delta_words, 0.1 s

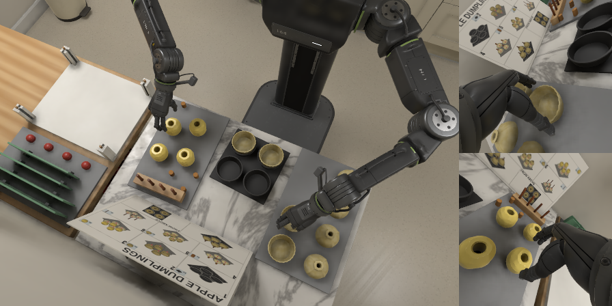R -243 921 493, 0 100 0, -44 0 -90, 64, tips 13 1 104, 20 78 106, 5 78 105, -8 34 56, -17 32 50. L 142 957 178, 0 100 0, 91 0 41, 81, tips 12 10 103, 20 -89 104, 5 -89 105, -9 -33 55, -18 -33 49. Base. Camera 1017, -5 93 37, 100 5 0

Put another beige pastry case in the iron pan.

R tipaway 0 close 1t500500500i500500500m500500500r500500500l500500499 L down 10 tipaway 0 close 1t500500500i500500500m500501500r500500500l500500499 B500500500
